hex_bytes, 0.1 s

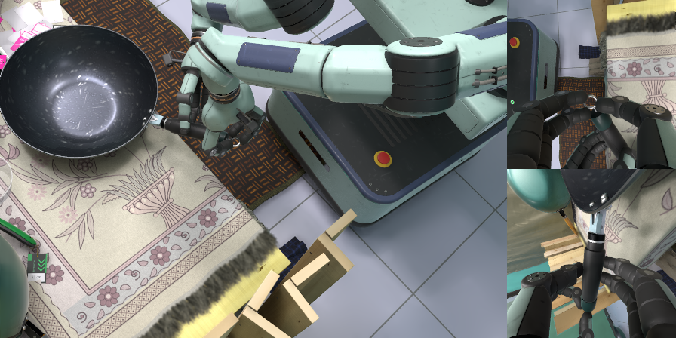R 37 1155 624, -12 33 -94, 33 90 28, 24, tips 0 -22 176, 15 25 177, -15 24 178. L 134 1130 581, 23 97 -8, -72 11 -69, 9, tips 0 18 159, 15 -15 159, -15 -11 160. Camera 1263, 14 90 41, 99 -15 0

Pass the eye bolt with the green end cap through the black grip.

800800801800800800F0B8008008008008008008007FE7F37F78087FD800800800FFF800800800800800800800800800
